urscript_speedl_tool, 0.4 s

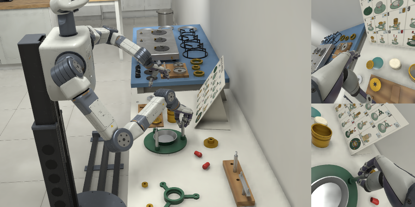R 97 950 1569, 2 100 -2, 84 -1 55, 6, tips 16 34 124, 25 56 125, 6 55 125, -10 43 56, -22 41 51. L -17 876 1914, 0 100 0, -67 0 -74, 96, tips 15 28 114, 21 -122 114, 4 -123 115, -12 -122 112, -29 -119 91. Base. Camera 1047, -2 47 88, 100 4 0

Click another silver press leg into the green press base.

speedl(in_tool([0.002, 0.002, 0.001, 0.02, -0.01, 0.00]), a=5) # right
rq_move(207) # right
set_thumb([-0.002, -0.063, 0.017]) # right
set_index([0.006, 0.042, 0.008]) # right
set_middle([-0.001, 0.046, 0.012]) # right
set_ring([0.000, -0.003, 0.003]) # right
set_little([0.000, 0.000, 0.000]) # right
speedl(in_tool([0.000, 0.000, 0.000, 0.00, 0.00, 0.00]), a=5) # left
rq_move(0) # left
set_thumb([0.000, 0.000, 0.000]) # left
set_index([0.000, 0.000, 0.000]) # left
set_middle([0.000, 0.000, 0.000]) # left
set_ring([0.000, 0.000, 0.000]) # left
set_little([0.000, 0.000, 0.000]) # left
set_base([0.000, 0.000, 0.000])
